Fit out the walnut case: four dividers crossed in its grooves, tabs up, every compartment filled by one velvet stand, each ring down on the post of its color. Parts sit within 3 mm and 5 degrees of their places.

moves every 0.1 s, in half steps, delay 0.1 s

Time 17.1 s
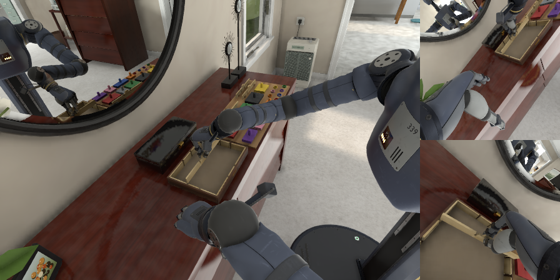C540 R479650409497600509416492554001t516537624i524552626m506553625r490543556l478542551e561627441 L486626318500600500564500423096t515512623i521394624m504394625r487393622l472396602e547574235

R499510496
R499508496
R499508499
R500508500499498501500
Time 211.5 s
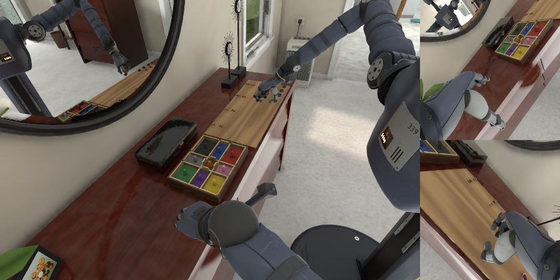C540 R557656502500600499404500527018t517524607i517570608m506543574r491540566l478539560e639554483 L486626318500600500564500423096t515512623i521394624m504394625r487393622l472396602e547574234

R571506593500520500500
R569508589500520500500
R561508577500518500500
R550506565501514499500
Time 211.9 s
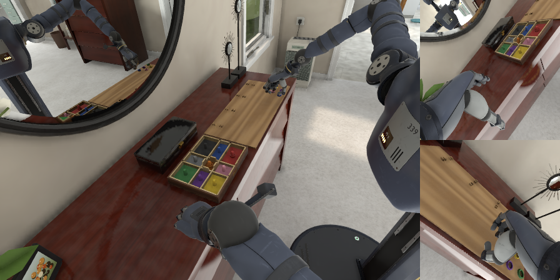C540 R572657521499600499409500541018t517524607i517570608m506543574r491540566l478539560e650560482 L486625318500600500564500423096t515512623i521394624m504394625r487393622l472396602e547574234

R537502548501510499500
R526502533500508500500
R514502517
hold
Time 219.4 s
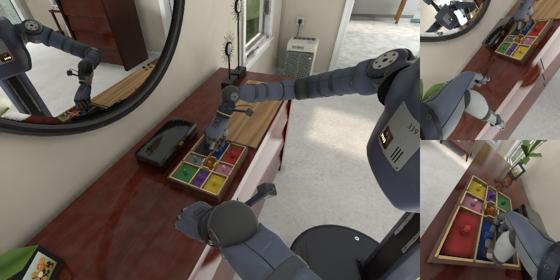C540 R494661425500600500431500427009t517529607i518562608m506545565r490543557l478542552e583623467 L486626318500600500564500423096t515512623i521394624m504394625r487393622l472396602e547574234

hold
R500502500
hold
hold
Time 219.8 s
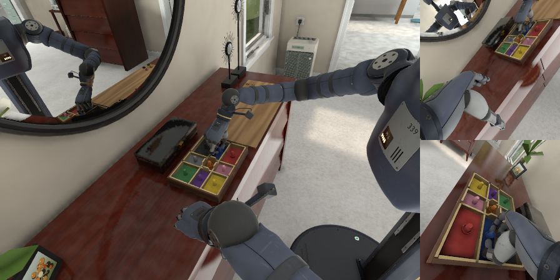C540 R494663425500600500431500427009t517529607i518562608m506545565r490543557l478542552e583623467 L486626318500600500564500423096t515512623i521394624m504394625r487393622l472396602e547574234

R500498500t500502499i501497498
Rt500501500i500499500
R500496500t500498500i500501500
R500494500t500497500i500503500
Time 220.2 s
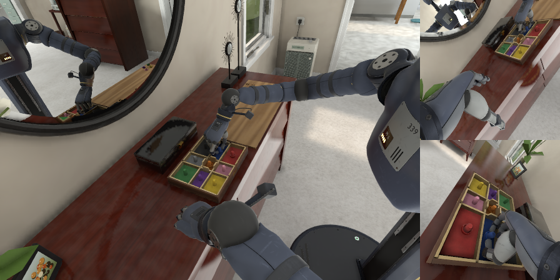C540 R494663425500600500431500427010t517529607i518563608m506545565r490543557l478542552e583623467 L486626318500600500564500423096t515512623i521394624m504394625r487393622l472396602e547574234

R500480500t500495500i500505500
R501466501i499506500m500499504r500500503l500500502
R505448509500502500500t500498499m500500506r500500504l501498505
R515442519500508500500i499502499m500500506r500498505l500499504
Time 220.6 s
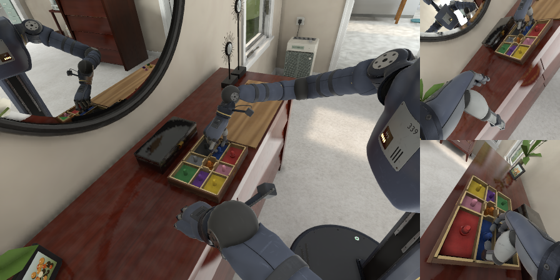C540 R494658425500600500431500427017t517524607i518568608m506544567r490543559l478541553e583621468 L486626318500600500564500423096t515512623i521394624m504394625r487393622l472396602e547574234

R534454548500518500500m500500505r500500503
R551478575500528500500r500500502l500500502
R559494587500534500500r500500502
R561504588499534499500m500500501e590466550
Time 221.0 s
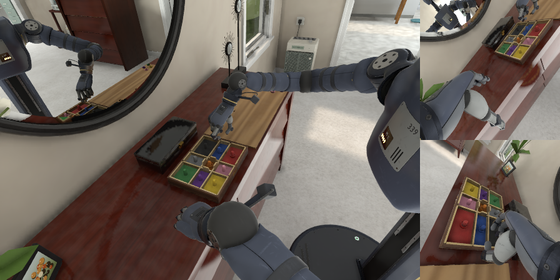C540 R502650437500600500421500439018t517524606i517569607m506544573r490542563l478540557e596616478 L486626318500600500564500423096t515512623i521394624m504394625r487393622l472396602e547574234

R561506588499534499500l500500501
R559508590500534500500r500499501
R558506588500534500500
R561506588500534500500r500499501
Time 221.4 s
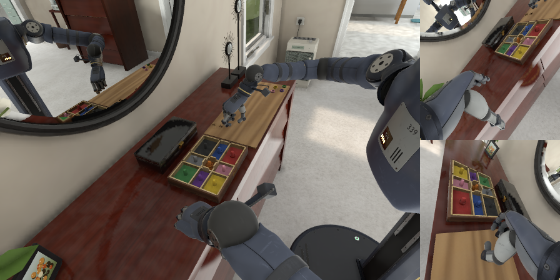C540 R515651456500600500408500462018t517524606i517569607m506544574r490541565l478540558e616606486 L486626318500600500564500423096t515512623i521394624m504394625r487393622l472396602e547574234

R561508588500534500500r500499501l501499501
R559508587500534500500
R559506587499534499500
R559506590499534499500
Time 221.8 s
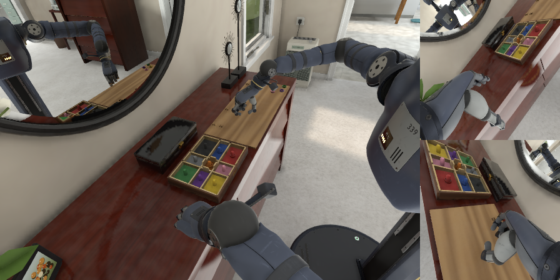C540 R528652475500600500401500487018t517524606i517569607m506544574r490540566l479539559e631586489 L486625318500600500564500423096t515512623i521394624m504394625r487393622l472396602e547574234

R559506590501534499500
R561508588501534499500
R561508588500534500500
R559506590500534500500
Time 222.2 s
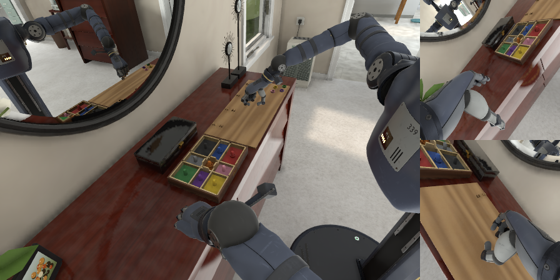C540 R541654495500600499401500512018t517524606i517569607m506544574r490540566l479539559e636567488 L486626318500600500564500423096t515512623i521394624m504394625r487393622l472396602e547574234

R559506590500536500500
R561508588500536500500
R561508588500534500500
R561506588500534500500
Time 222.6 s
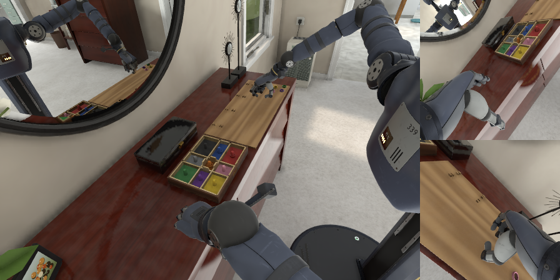C540 R554656514499600499408500538018t517524606i517569607m506544574r490540566l479539559e638560485 L486626318500600500564500423096t515512623i521394624m504394625r487393622l472396602e547574234

R559506590501534499500
R558506585501532499500
R551504575500528500500
R543504564500524500500
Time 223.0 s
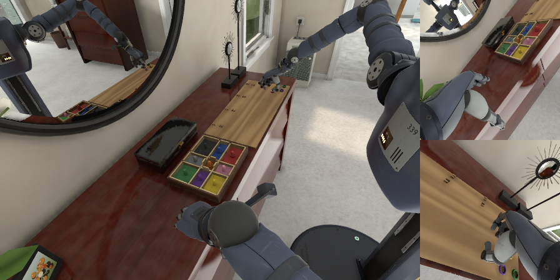C540 R567657532499600499420500559018t517524606i517569607m506544574r490540566l479539559e640560485 L486626318500600500564500423096t515512623i521394624m504394625r487393622l472396602e547574234

R531504548501518499500
R520502530501512499500
R511500515
R504500504500502500500
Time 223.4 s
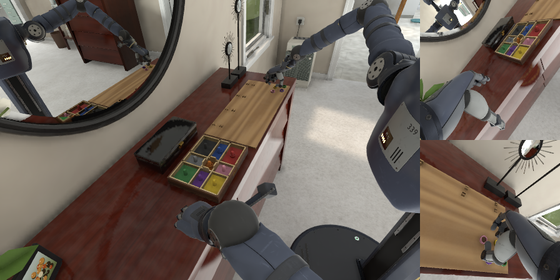C540 R572657541499600499427500569018t517524606i517569607m506544574r490540566l479539559e640561485 L486626318500600500564500423096t515512623i521394624m504394625r487393622l472396602e547574234

hold
hold
R499522499501500499500
R499542499
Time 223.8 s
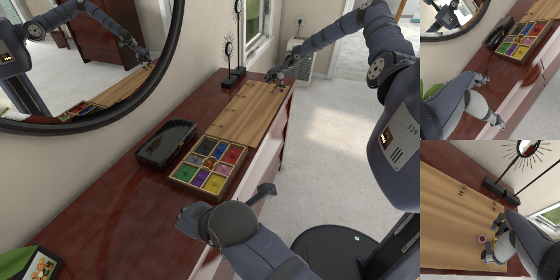C540 R573658542499600500428500569018t517524606i517569607m506544574r490540566l479539559e639562486 L486625318500600500564500423096t515512623i521394624m504394625r487393622l472396602e547574234

R499546499
R499534501
R500520500
hold
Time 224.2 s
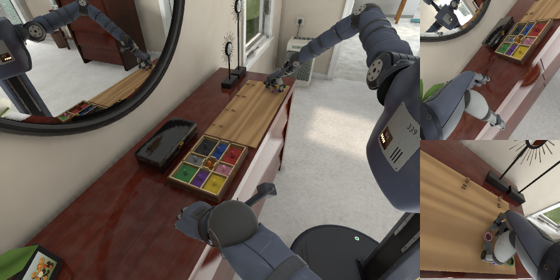C540 R572667541500600500428500569018t517524606i517569607m506544574r490540566l479539559e637567487 L486626318500600500564500423096t515512623i521394624m504394625r487393622l472396602e547574234

R501498499501500499500
Rt500504500i501496500
Rt500505500i501495500
Ri500495500
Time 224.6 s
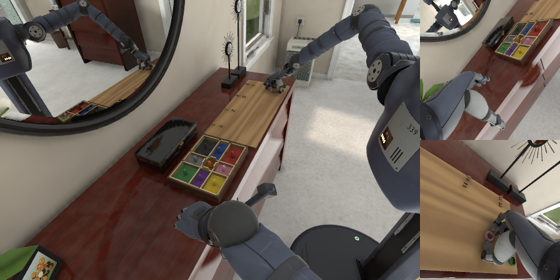C540 R573667541500600500428500569015t517526606i517567607m506544574r490540566l479539559e637566487 L486626318500600500564500423096t515512623i521394624m504394625r487393622l472396602e547574234

Ri500495500
Rt500502500i500495500
Rt500501500i501495500
Rt500500499i500499499
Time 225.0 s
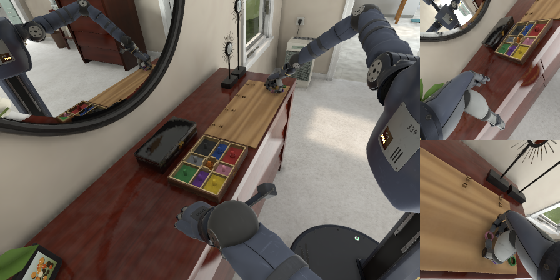C540 R573667541500600500428500569010t517529607i518563608m506544574r490540566l479539559e637566487 L486626318500600500564500423096t515512623i521394624m504394625r487393622l472396602e547574234

Rt500502498i501497498m500500497r500500497l500500498
Rl501500497
Rt500504498i500495498m500500497r500500497
R500500500t500504499i500495498m500500497r500500497l501501498
